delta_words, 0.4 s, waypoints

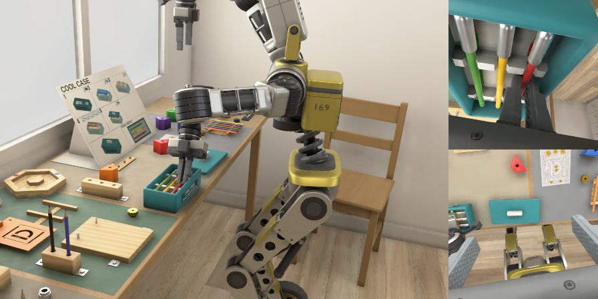R -119 256 1612, 0 100 0, 17 0 99, 110. L -89 602 1281, -9 83 -54, 95 -9 -30, 6. Base. Camera 654, 2 36 93, 100 -6 0

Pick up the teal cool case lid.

R right 0 L left 1 away 1 open 15 B500500500
